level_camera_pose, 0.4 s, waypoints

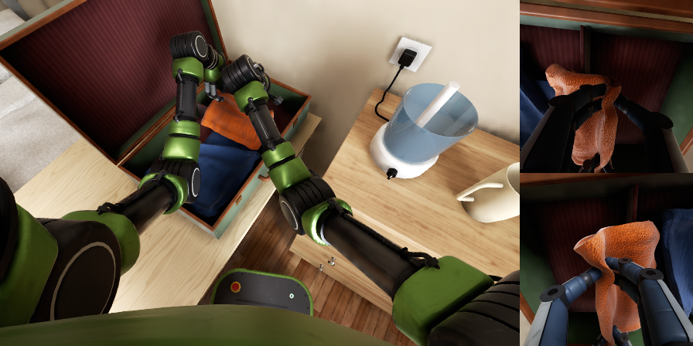R -5 638 559, 2 100 6, -51 6 -86, 2, tips 0 -13 144, 12 5 145, -12 7 146. L -138 639 643, 2 100 1, 54 -2 84, 4, tips 0 15 145, 12 -7 146, -12 -7 146. Base. Head 8 62. Camera 761, 0 88 47, 100 0 0
R499660390502600506449506414002t500500500i500500500m500500500 L466660411502600501554498584004t500500500i500500500m500500500 B500500500 E500500

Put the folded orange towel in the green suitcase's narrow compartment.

R506672401500600504447504415000t500526486i500481490m500479489 L472672422502600500553499585000t500472485i500520489m500523488
